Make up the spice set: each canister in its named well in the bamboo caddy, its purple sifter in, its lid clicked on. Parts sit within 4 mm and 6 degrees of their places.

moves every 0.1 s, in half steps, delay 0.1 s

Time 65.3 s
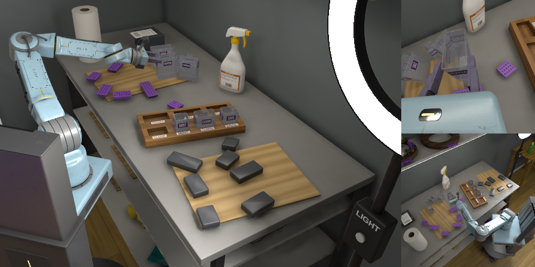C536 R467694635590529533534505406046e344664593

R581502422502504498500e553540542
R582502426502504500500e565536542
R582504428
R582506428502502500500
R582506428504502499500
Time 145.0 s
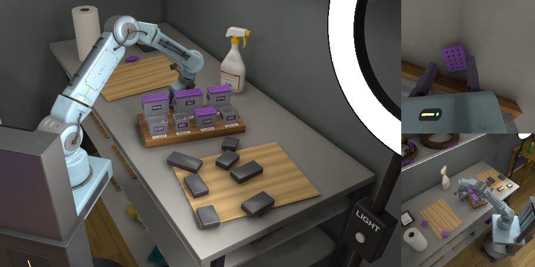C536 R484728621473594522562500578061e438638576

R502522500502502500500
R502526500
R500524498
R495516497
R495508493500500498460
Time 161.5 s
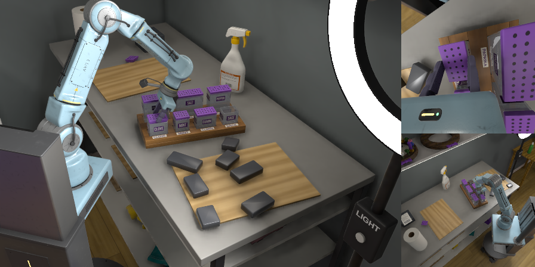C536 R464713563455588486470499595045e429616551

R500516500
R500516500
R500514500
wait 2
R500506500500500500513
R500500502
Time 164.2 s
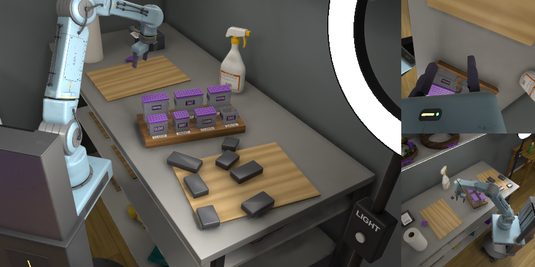C536 R446690632482597518551494586062e405616565

R474500607511544494500e464534552
R476502605513544494500
R476502607515546496500
R476500607516546498500
R478502607516544499500
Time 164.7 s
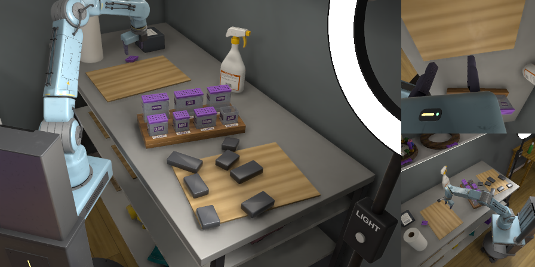C536 R439690661497594533582483555062e395626580

R478506607518542499500
R478512607520542501500
R478516605523542503500
R480524602523542503500
R481534600523540503500
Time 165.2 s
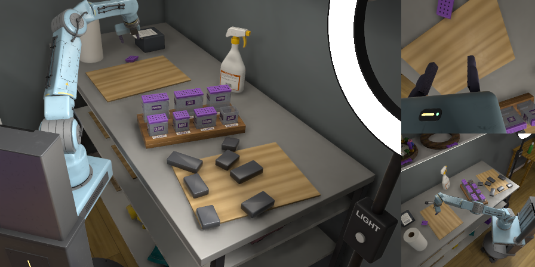C536 R432692690512588547597479514062e388644595

R482548594523536504500
R485560585521532505500
R486578567517524503500
R489592548514518502500
R497586531511512502500
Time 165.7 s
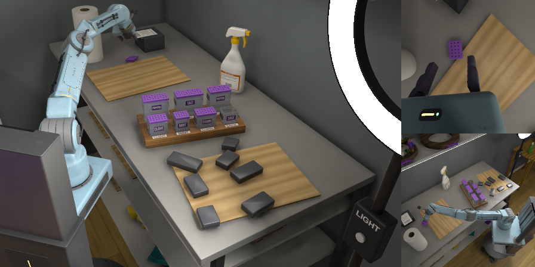C536 R426705714525579556597484480062e388670608

R501570520506508501500
R506550513
R503534508
R503518504
R500508502
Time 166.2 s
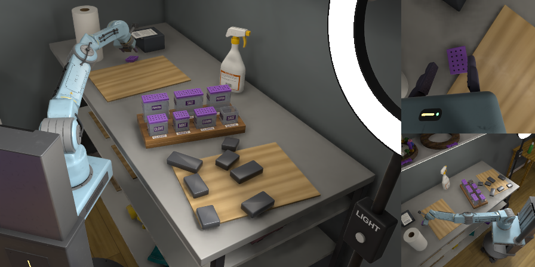C536 R425722720528576558595486472062e389683612

hold
hold
hold
R502512498
R503524495
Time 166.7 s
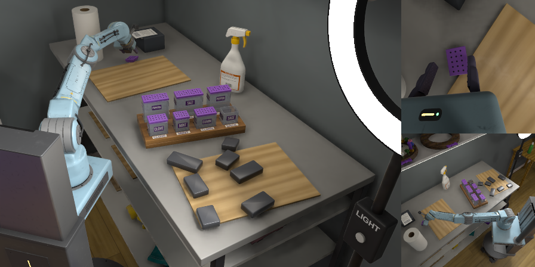C536 R425723720528576558595486473062e390684612

R503532495
R501534496
R498524498
R494512501500500500460
R494502501500500500460
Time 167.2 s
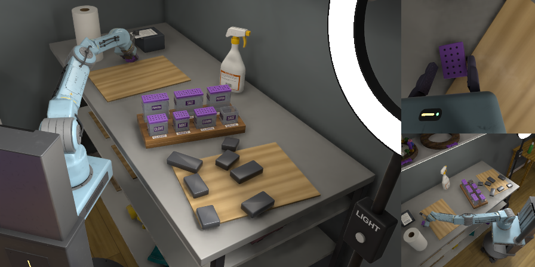C536 R426731719528576558595486473062e387685612

R494500501500500500460
hold
hold
hold
R500500500500500500460
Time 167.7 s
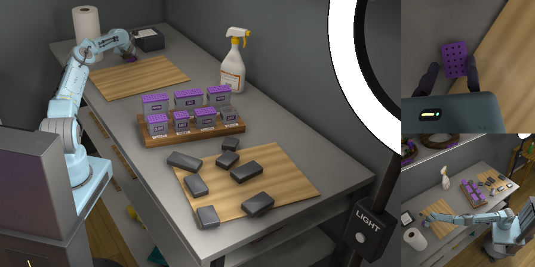C536 R425731720528576558595486473052e387686612

R500500500500500500460
R500500500500500500490
R500500500500500500490
R500500500500500500490
hold
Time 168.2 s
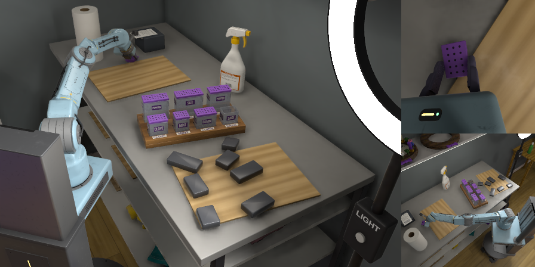C536 R425731720528576558595486473045e387686612

hold
R500484500
R500466500
R502444498
R505430493500502500500
R512414486500504500500
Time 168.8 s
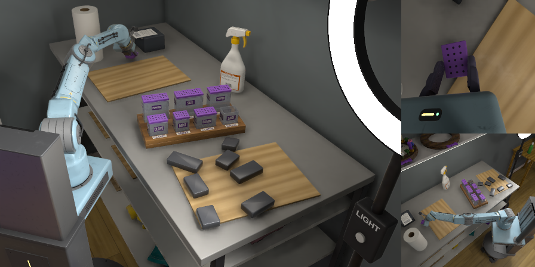C536 R425724719528576558595486473045e387682612

R519404477500506500500
R532412460500510502500
R542430445500512502500
R552454429502514502500
R560478420502518502500e464434467
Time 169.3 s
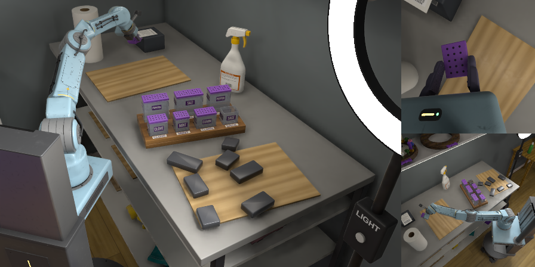C536 R432701711531576557593488466045e385665606

R564494415502518500500
R564498415502518500500
R565500413502520502500
R566500415502520502500
R566500415502518502500
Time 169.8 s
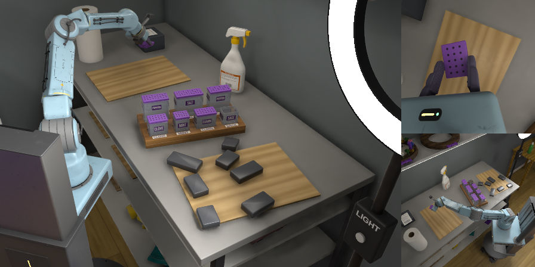C536 R449698687539575553586490450045e379648597

R567498414502520502500
R567498412504520499500
R564500415504518499500
R564500415504518501500
R566500415504518501500
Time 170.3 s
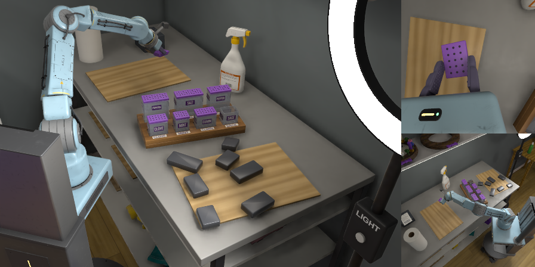C536 R467698664548574548576493435045e383637590

R566500415504518499500
R566498415506520499500
R566498415506520499500
R566498415506518499500
R567498412506518499500
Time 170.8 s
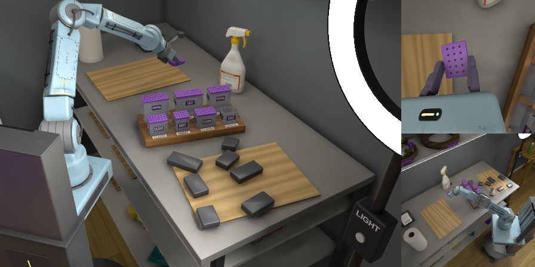C536 R485698640556572542563496423045e393628582

R566500415506518499500
R564500415506518499500
R564498415506516499500
R559498422506514499500
R550498433506514499500e549484454
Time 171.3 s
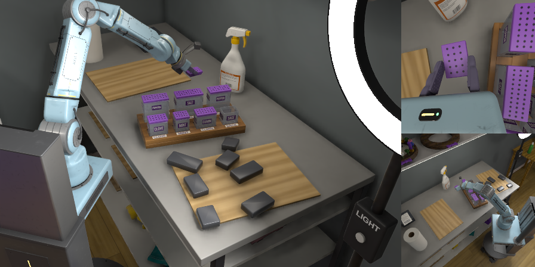C536 R503698617563569536549500413045e409620569

R549500436506514499500e526498486
R554500429506514499500e515510508
R564500417508514499500e520514511
R565500413506514497500
R565502413506512497500
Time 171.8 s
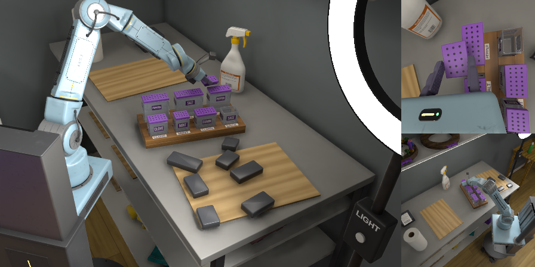C536 R518698597568566531537506407045e418619564

R564512417504508499500
R557522424504506499500
R543536441
R528542461500504498500
R515536481
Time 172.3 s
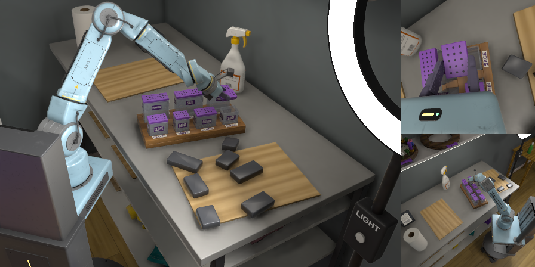C536 R534703576571564529530509405045e430625566

R505526493500500500500
R500516498
R500508500
hold
hold
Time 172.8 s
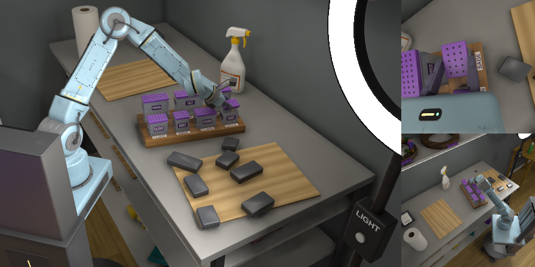C536 R536709573572564528530508405045e434630570

R500506502
R500510502502500502500
R500512500
R500510498500500500500
R497508496
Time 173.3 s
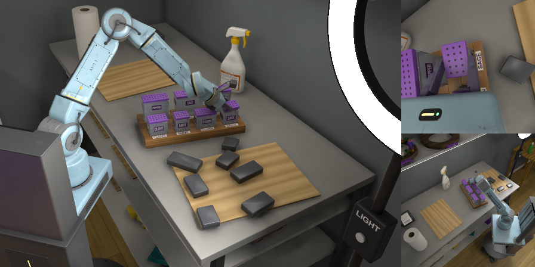C536 R536711573571564528529509405045e435631570

R495504493498500500500
R495502495492500503500
R498502500487500506500
R503504504487500506500
R502504502488500504500
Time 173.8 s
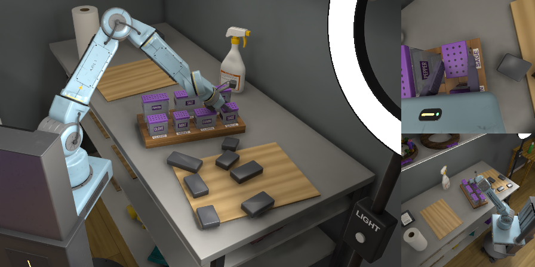C536 R535712573570568524529504404045e435631570

R500510502
R500516502
R500524502
R500524502498500500500
R500524502
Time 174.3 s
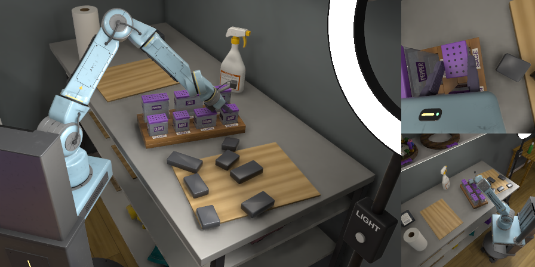C536 R536714573569569522529501404045e435631570

hold
hold
R500512500500500502513
R500502498500500500500
R501498496
R503494491
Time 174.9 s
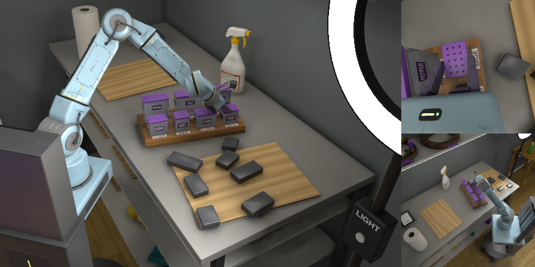C536 R536714573569569522529501404045e435631570

R503480491
R501464492
R497458478500498500500
R495458452498496502510
R494470422495488505500
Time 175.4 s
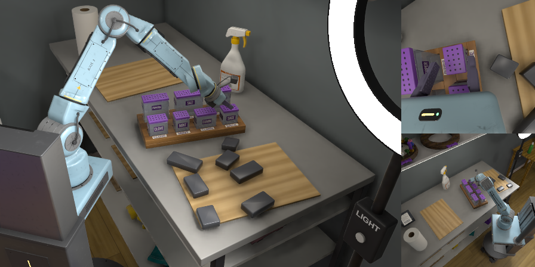C536 R535706568569569522530501405060e434626565

R489482403491478507500
R487492395487468510500
R485496393484460513500
R485500391484456513500
R485500391486454512500
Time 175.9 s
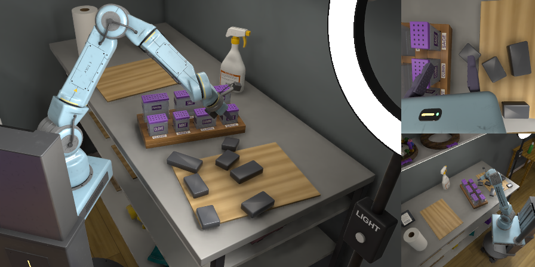C536 R532702541556577531555494417068e438618546

R485502393488452512500
R487502393490450512500
R487504393493450509500
R485504391495450509500
R485504391497448507500
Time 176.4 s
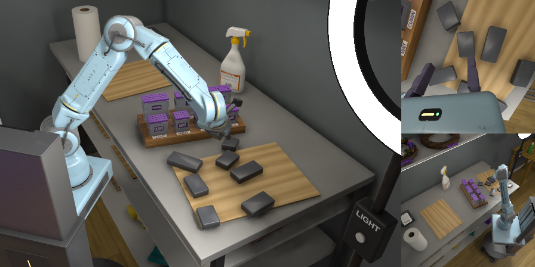C536 R528703512531585543587493451068e449620526

R485506393499448506500
R485510393501450506500
R483514393503450506500
R483520395505450503500
R484528397509452503500
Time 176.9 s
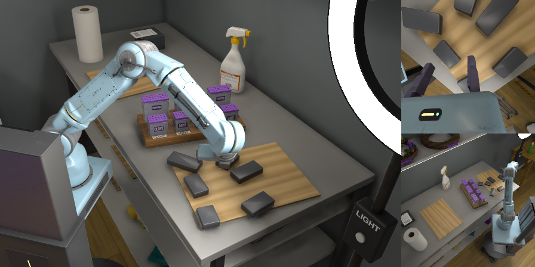C536 R524705483503586551600498498068e461628503

R485544405509458503500
R488558413509466503500
R492562438506476501500
R494558462504486499500
R496546485
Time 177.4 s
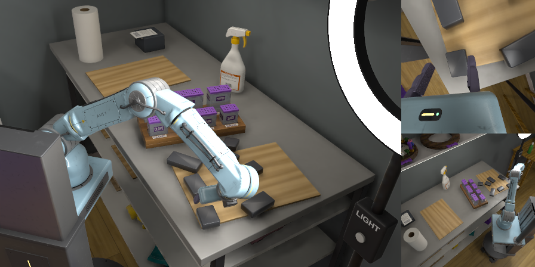C536 R521718461484582555595499530068e470645480

R499534494
R500518500
R500508500
hold
hold
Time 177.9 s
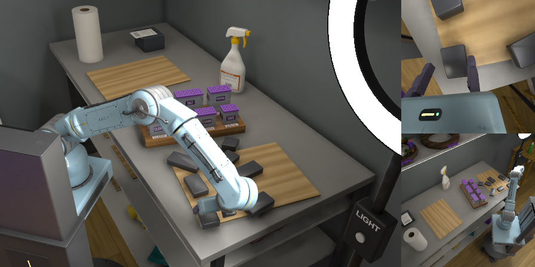C536 R521725459483582555595499531068e472650478

hold
R500510500
R502520500498500500500
R502530500
R498530500
R494522499
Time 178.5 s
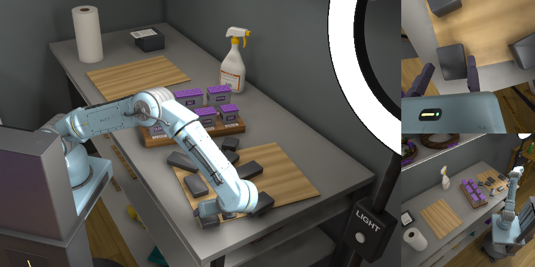C536 R521728459483582554595499531068e473652478

R491510497500500500460
R493504497500500500460
R495500497500500500460
R498500500500500500460
R498500500500500500490
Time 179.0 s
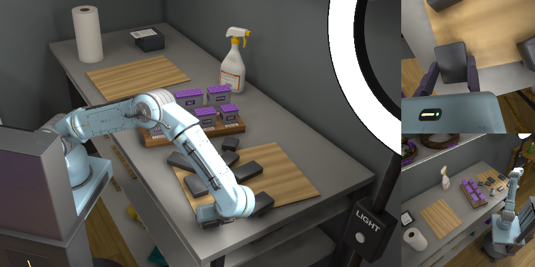C536 R519732458483582554595499531054e474652478

R500500500500500500490
R500500500500500500490
R500500500
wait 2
R500484500
R500464502
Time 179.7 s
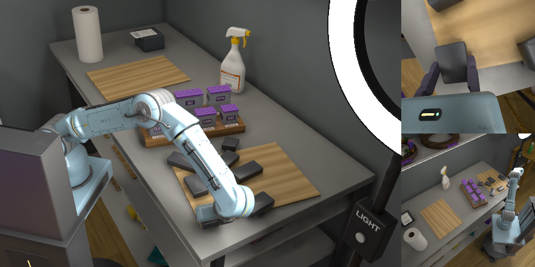C536 R519732459483582555595499531053e474652478

R501442508498502500500
R505428517498508500500
R508420537496516501500
R509420559494526501500
R513432583492536501500
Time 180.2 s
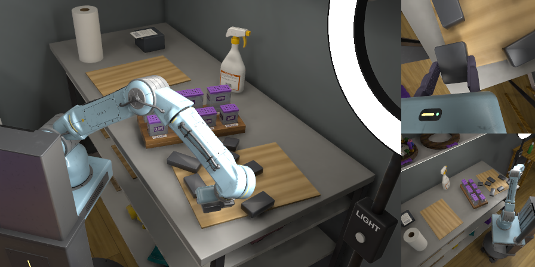C536 R520716463487583554597500524053e469642483

R515446595490544502500
R518464600492546503500
R518474602494548501500
R519482606496548499500
R517488609498548498500
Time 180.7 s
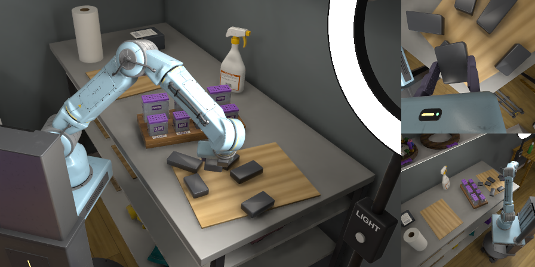C536 R524702488507587549599502484053e460627507

R519494608500548500500
R519498608502550500500
R517498609504550497500
R517498611505548495500
R517500611507548495500
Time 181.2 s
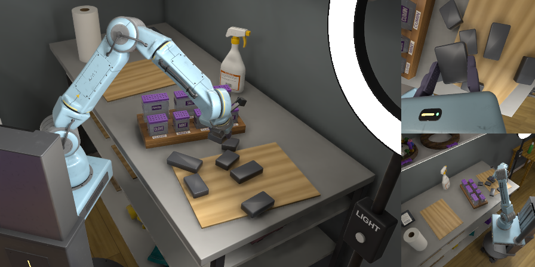C536 R529701518529586541581501441053e450620530

R517502607509548494500
R517502607511548492500
R517502611511546492500
R515506611511538494500
R515510607511530494500
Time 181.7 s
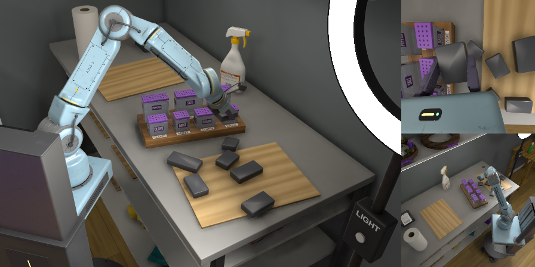C536 R534701548550581531547505412053e439621551

R514514589507522495500
R509516571503512495500
R505518548502504498500
R502518528
R502512512502500500500
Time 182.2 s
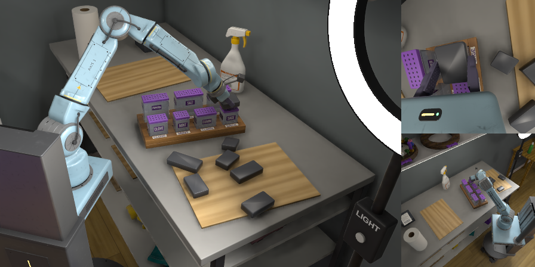C536 R536705570558577526531509405053e435628566

R501506504
hold
hold
R502508500
R504516499
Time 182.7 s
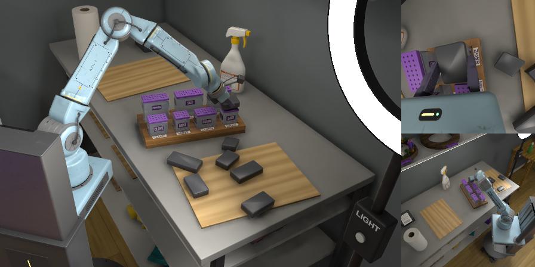C536 R537706572558577526531509405053e436629567

R502518500
R500512500500502500500
R503504504
R506502509498500500500
R503502508492500503500
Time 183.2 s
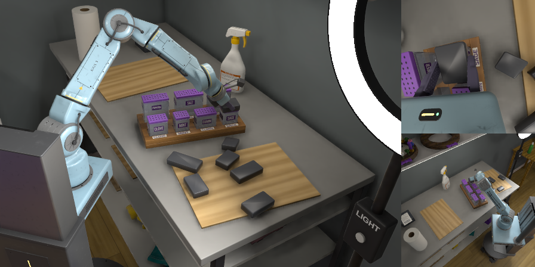C536 R537710572559577526530509405053e437631568

R501504504486500504500
R500506502485500504500
R500506498486500504500
R499510496
R500512498
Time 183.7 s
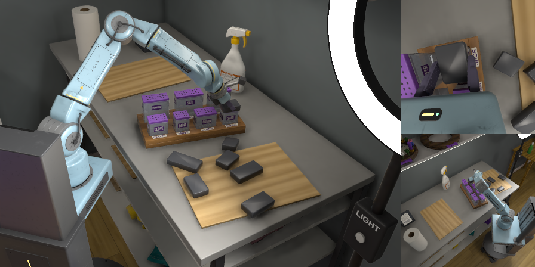C536 R538711573556581517530500405053e437635573

R498508500500500502500
R500506500
hold
hold
R500510500
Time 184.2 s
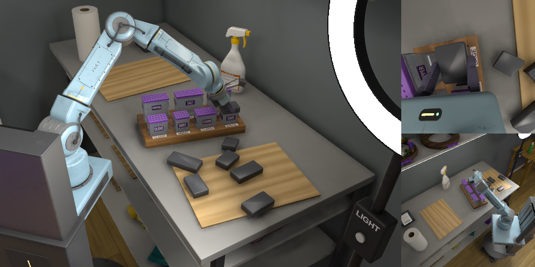C536 R538713573555582517530500405053e437636574

R500520500
R500522498
R500528498
R500534500
R500538500
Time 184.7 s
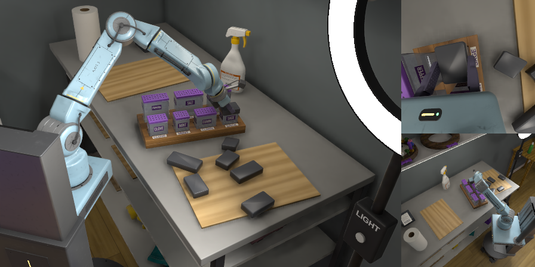C536 R538714572556581518530501404053e438635573

R500538500
hold
hold
R500520498496500501513
R499504496498500500500
R501498494500500500500
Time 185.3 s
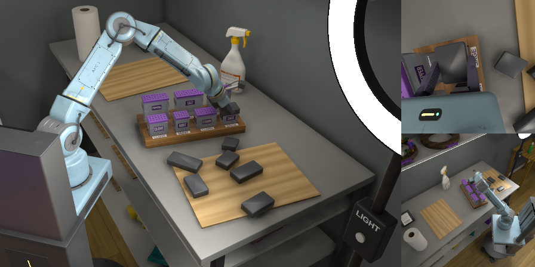C536 R537714572556581519529502404055e438635572

R503484493
R501478496
R503468495
R504458477
R507460454498498500500
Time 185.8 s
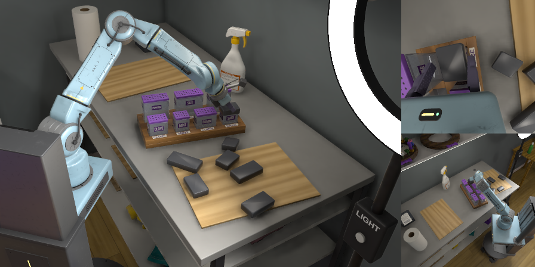C536 R538710571556580519529502404067e437633571

R513470427
R518480406500496500500
R520488398500492500500
R520492396498490502500
R518496398498490502500
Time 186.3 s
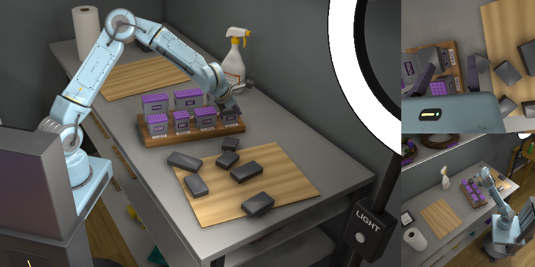C536 R542703550555581521533502406067e442627558

R520498396498488500500
R520498396500488500500
R518498396500490500500
R518500396500490500500
R520502396498488500500
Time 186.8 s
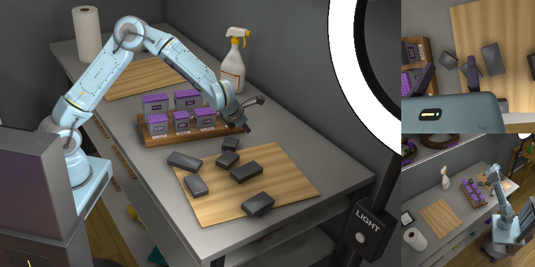C536 R547702522553581525543501409067e454627541

R520504398498490500500
R520506396500490500500
R518508398500490500500
R518514398500490500500
R517522402500488500500
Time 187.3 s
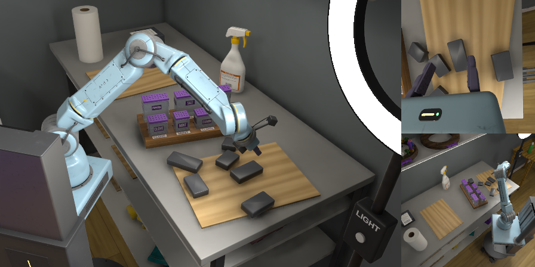C536 R552703494550582530552500414067e465632522

R517530402500490500500
R516544408498492498500
R516556419500492498500
R511560442500494500500
R507558465
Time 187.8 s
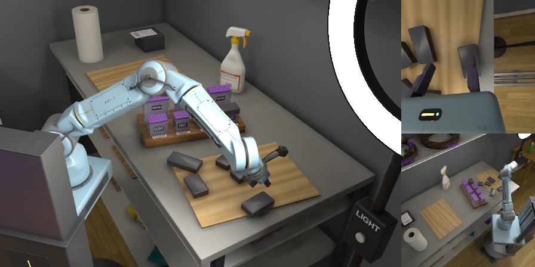C536 R557713469547582534560499420067e475645501

R502544486
R501532494
R500520498
R500508500
R500500500
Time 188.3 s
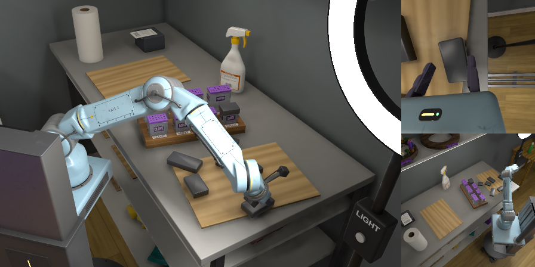C536 R558724463546582534560499420067e479652496

R500500500
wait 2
R500510500
R500520502
R500530502
R498532502
